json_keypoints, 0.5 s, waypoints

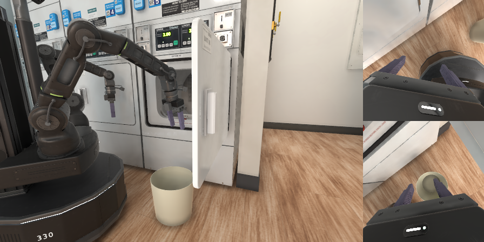R 572 -148 475, 22 15 -96, 40 -92 -6, 63. L 265 312 487, 0 0 -100, 0 -100 0, 110. Camera 280 -940 685, 36 91 -22, 93 -38 -2
{"right": {"points": [546.2, -166.7, 590.7, 555.9, -110.4, 477.3, 588.7, -186.5, 472.7]}, "left": {"points": [265.2, 311.5, 607.0, 265.1, 246.6, 486.9, 265.1, 376.6, 487.0]}}

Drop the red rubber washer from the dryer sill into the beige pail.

{"right": {"points": [609.0, -53.5, 611.8, 625.0, 7.4, 503.5, 667.5, -50.9, 501.0]}, "left": {"points": [265.2, 311.6, 606.6, 265.1, 246.6, 486.6, 265.1, 376.6, 486.7]}}
